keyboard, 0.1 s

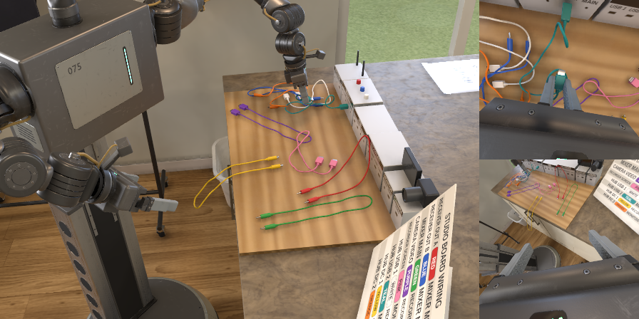R -213 670 764, 51 66 55, 74 0 -68, 110. L 169 923 1502, 24 97 -1, -3 0 -100, 17. Base. Camera 1028, -4 62 79, 100 6 0

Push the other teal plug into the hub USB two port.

L> d18 r2 s23 q1 x6
